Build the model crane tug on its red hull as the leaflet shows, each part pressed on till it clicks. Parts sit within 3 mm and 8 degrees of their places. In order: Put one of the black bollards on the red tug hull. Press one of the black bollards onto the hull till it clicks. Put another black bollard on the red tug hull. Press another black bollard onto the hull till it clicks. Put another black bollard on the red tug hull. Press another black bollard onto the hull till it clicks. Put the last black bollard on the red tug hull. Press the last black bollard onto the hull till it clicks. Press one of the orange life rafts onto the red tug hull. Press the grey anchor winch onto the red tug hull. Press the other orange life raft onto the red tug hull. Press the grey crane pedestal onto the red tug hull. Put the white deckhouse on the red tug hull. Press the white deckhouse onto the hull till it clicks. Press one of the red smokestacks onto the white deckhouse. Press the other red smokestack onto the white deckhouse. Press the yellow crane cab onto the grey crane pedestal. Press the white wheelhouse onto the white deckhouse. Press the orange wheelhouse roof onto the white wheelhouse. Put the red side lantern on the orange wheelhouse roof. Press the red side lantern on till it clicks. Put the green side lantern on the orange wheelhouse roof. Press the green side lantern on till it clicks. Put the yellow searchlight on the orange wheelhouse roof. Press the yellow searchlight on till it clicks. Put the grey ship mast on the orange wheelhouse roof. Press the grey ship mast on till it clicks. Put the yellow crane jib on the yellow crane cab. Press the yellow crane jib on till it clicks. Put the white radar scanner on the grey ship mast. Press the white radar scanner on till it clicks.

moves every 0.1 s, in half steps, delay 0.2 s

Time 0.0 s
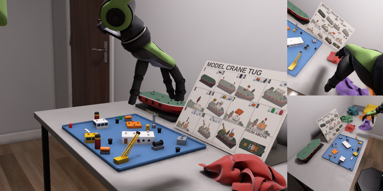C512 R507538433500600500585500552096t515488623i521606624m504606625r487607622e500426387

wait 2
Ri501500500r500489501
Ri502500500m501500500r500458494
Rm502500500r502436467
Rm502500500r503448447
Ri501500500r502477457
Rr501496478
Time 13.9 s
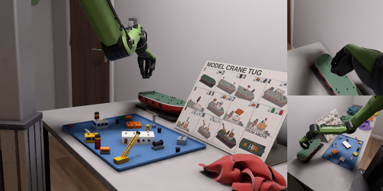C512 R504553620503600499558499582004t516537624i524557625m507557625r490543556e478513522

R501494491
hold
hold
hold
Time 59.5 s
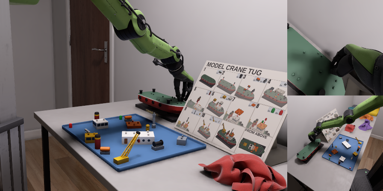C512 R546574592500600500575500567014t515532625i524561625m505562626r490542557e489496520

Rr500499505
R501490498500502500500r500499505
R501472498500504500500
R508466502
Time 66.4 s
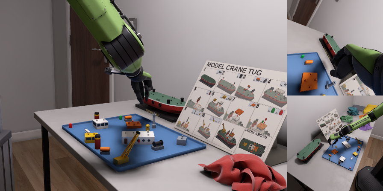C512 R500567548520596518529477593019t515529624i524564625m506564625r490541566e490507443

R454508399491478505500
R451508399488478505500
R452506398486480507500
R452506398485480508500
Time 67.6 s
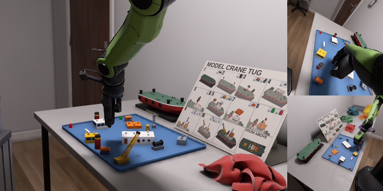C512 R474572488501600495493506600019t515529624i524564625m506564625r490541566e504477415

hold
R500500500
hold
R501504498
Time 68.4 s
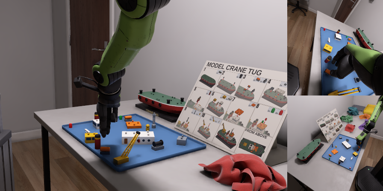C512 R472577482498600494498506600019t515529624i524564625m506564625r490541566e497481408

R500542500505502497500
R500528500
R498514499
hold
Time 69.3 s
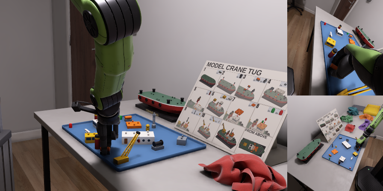C512 R473590481500600500500500600019t515529624i524564625m506564625r490541566e485492404

Rt500504500i500496500m500495500
Rt500501500i500496500m500494499
Rt500499500i500498500m500499499
Rt501510497i499497499m500496498r500500499
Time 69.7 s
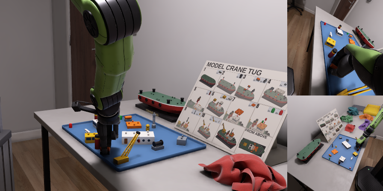C512 R473590481500600500500500600011t515533624i524560625m506559626r490541566e485492404

Rt502522492i498493497m499492496r500500497
R500496500t503530488i498489495m499488494
R502476501499496502500t503527489i498488495m499487494r500500497
R504454508497492500500i498487495m500486493r500500497
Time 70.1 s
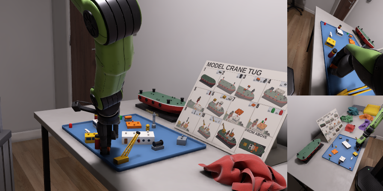C512 R473590481500600500500500600009t515534624i523559625m506558625r490541565e485492404

R511440530497488497500
R517436558499488494500r500500497
R520448582506496492500
R522464596511506493500r500501497
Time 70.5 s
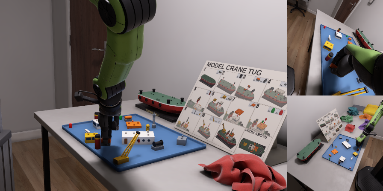C512 R474582484500600499495501600007t516536624i523558625m507558625r490541561e493486407

R526474597514512493500
R532478596515514492500
R537480596513518490500r500501498
R542482597512520492500
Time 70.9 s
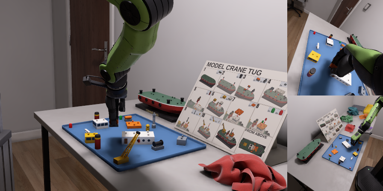C512 R479573502505600505497495600007t516535624i523558625m508557625r490541558e500486418

R547482594512522492500
R553482593509526492500
R556482593509528492500
R560480591508530494500
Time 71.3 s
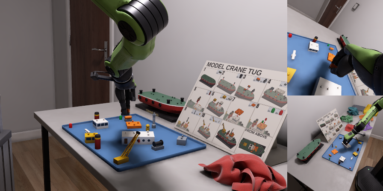C512 R488569522512598512510486599007t516535624i523558625m508557625r490542556e498494427

R561478589507532495500
R562478588505532497500
R562478588503534500500
R562476585502536501500
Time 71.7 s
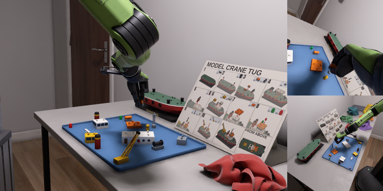C512 R501565542520597514533480592007t516535624i523558625m508557625r490542556e493505444

R557476581499536504500
R551478576498536509500
R542480571497534510500
R533482569494534513500
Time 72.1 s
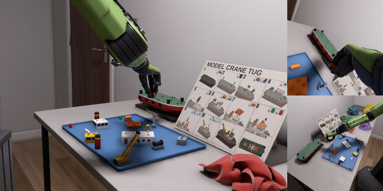C512 R512561557521597510553480582007t516535624i523558625m508557625r490542556e488509458

R524486564492532516500
R516492560490526518500
R509506552496516515500
R507514542501508511500
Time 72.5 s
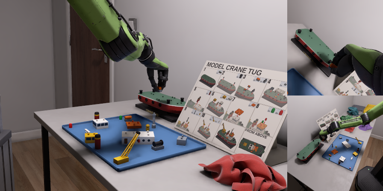C512 R518558572512599501573490568007t516535624i523558625m508557625r490542556e482508481

R502512523
R502502507
hold
hold
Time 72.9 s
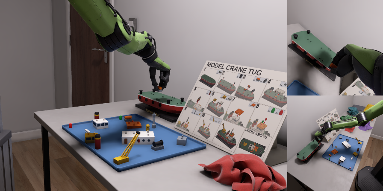C512 R519560581503600499579498562007t516535624i523558625m508557625r490542556e478503495

hold
B501500500
B508500496
B522500490
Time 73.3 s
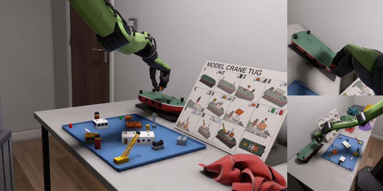C512 R519560581503600499579498562007t516535624i523558625m508557625r490542556e478503495

B537499483
B550499479
B557499476
R502504504 B560499475
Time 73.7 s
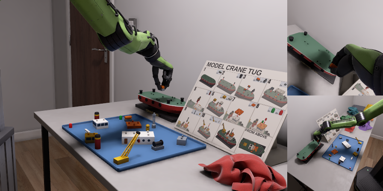C512 R523559584504600500580497559007t516535624i523558625m508557625r490542556e479503500

R501500498 B557499474
B549499478
B536500483
R498496496 B521500490
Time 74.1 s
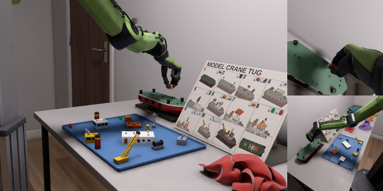C512 R534561600504600499585498553007t516535624i523558625m508557625r490542556e484503518

hold
hold
R499496494
hold
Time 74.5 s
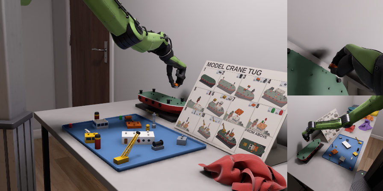C512 R539561606503600498586498551007t516535624i523558625m508557625r490542556e487503526

hold
hold
hold
hold
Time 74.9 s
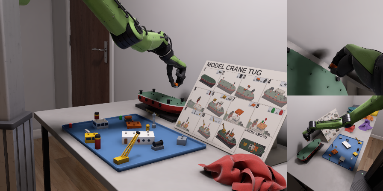C512 R539560605503600499586498551007t516535624i523558625m508557625r490542556e487503525

R497518505502496501500t502526489i499488496m497485493r500501500
R494538513501494503500
R493546515501494503500
R496540510501496503500i497489496m500488494
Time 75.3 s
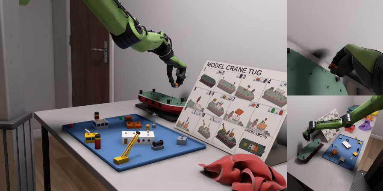C512 R539561605503600499586498551007t516535624i524558625m507557625r490543556e486503526

R499532502502498501500
R500522500502498501500
R500516500
R500512500
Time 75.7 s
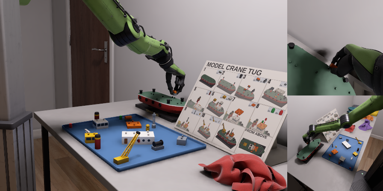C512 R538570607501600500584499554007t515535624i524558625m505557625r490543556e484501531

hold
Rt502525489i498488495
hold
hold
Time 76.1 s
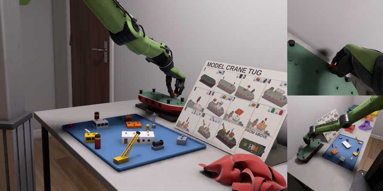C512 R538573607500600500584500555007t515535624i523559625m505557625r490543556e484500532

R499508497500500500500
R500516496
R499520494
R498526492499500502500
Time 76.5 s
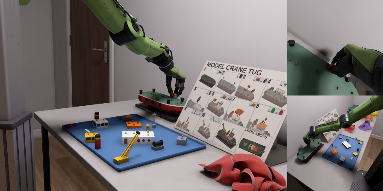C512 R539573607500600501584499555007t515535624i523558625m505557625r490543556e484500532

R500534488
R500538488498500503500
R500536488t503527488i498487495m500487493
hold
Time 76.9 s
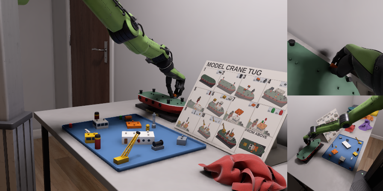C512 R539574607500600502583498555008t515535624i523558625m505557625r490543556e484499534

hold
R498530487
R498514492
R499498497496502500500
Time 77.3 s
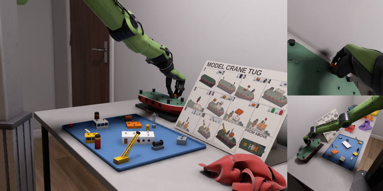C512 R539574607500600503583499555008t515535623i524558625m504557624r490543556e484498536

R500494500
hold
hold
hold
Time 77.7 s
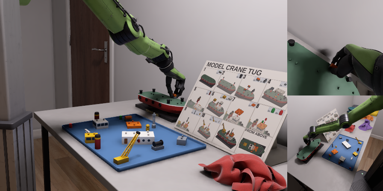C512 R538574607500600501584500554007t515535623i524558625m504557625r490543556e484500533

Rt501514496i499494498m501493498
Rt499500500i500499500m500499500
Rt500499500i500502500m500501500
Rt500498499i500503500m499503499
Rt500497499i500504499m499504499
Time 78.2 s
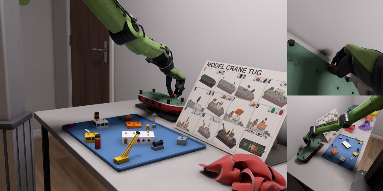C512 R539574607500600501584500554010t515533624i524559625m505558625r490543556e484500533

Rt500494500i500507500m500508500r500499502
Rt500494501m501507501r500498506
Rr500497507
Rm501502500r500498506
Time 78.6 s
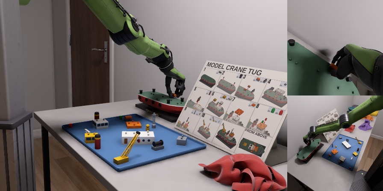C512 R538574607500600501584500554020t515529623i524565625m504564625r490543557e484500533

Rm501501500r500499504
R500486500r500500503
R500462500499502497500
R500440496498504496500
